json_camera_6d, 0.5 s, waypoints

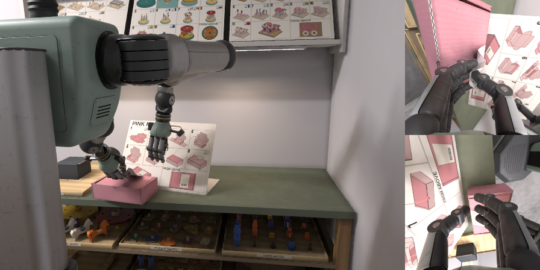R -173 87 1297, -12 97 22, -33 17 -93, 7, tips 0 -13 145, 23 11 147, 0 11 146, -23 12 147. L -309 144 1260, 24 51 82, 20 -86 48, 0, tips 0 6 144, 23 0 145, 0 -7 147, -23 -1 145. Base. Camera 508, -2 -98 -21
{"right": {"position": [-0.173, 0.087, 1.297], "rotation": [0.937, 0.187, -0.296, -0.328, 0.167, -0.930], "gripper": 0.007, "thumb": [0.000, -0.013, 0.145], "index": [0.023, 0.011, 0.147], "middle": [0.000, 0.011, 0.146], "ring": [-0.023, 0.012, 0.147]}, "left": {"position": [-0.309, 0.144, 1.260], "rotation": [-0.950, -0.049, 0.310, 0.199, -0.856, 0.476], "gripper": 0.000, "thumb": [0.000, 0.006, 0.144], "index": [0.023, 0.000, 0.145], "middle": [0.000, -0.007, 0.147], "ring": [-0.023, -0.001, 0.145]}, "base": [0.000, 0.000, 0.000]}

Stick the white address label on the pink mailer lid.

{"right": {"position": [-0.239, 0.108, 1.316], "rotation": [0.942, 0.116, -0.314, -0.330, 0.166, -0.929], "gripper": 0.007, "thumb": [0.000, -0.013, 0.144], "index": [0.023, 0.012, 0.146], "middle": [0.000, 0.012, 0.146], "ring": [-0.023, 0.012, 0.146]}, "left": {"position": [-0.311, 0.157, 1.258], "rotation": [-0.949, -0.049, 0.310, 0.200, -0.856, 0.476], "gripper": 0.000, "thumb": [0.000, 0.002, 0.143], "index": [0.023, 0.000, 0.145], "middle": [0.000, 0.004, 0.142], "ring": [-0.023, -0.001, 0.145]}, "base": [0.000, 0.000, 0.000]}
